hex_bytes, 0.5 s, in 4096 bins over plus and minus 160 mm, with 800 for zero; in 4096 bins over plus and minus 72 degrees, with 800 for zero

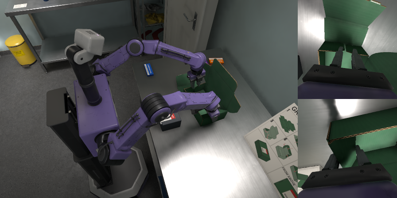R 336 943 595, 29 94 19, -36 -8 93, 50. L 268 915 802, 12 99 3, 93 -12 36, 29. Base. Camera 1891, -2 80 61, 100 2 0

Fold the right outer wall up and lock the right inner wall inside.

77575A83F8536AB7EC790800800800800800800AE4800800800
